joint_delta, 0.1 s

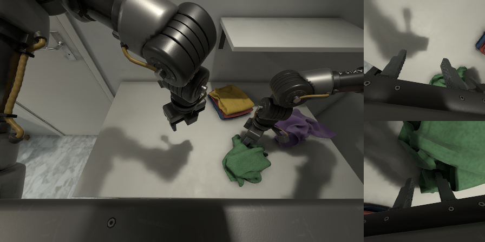R joints 102 45 -119 130 -69 -6 122, 398 -295 46, 0 0 -100, -76 65 0, 42. L joints 121 -3 -99 122 -70 13 66, 382 -8 203, 18 0 -98, 48 -87 9, 69. Torso joints 668. Base. Head 0 54. Camera 123 0 573, 58 0 -81, 0 -100 0

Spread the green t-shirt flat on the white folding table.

R477496495489510477491500 L500500500500500500500500 B500500500 E500500
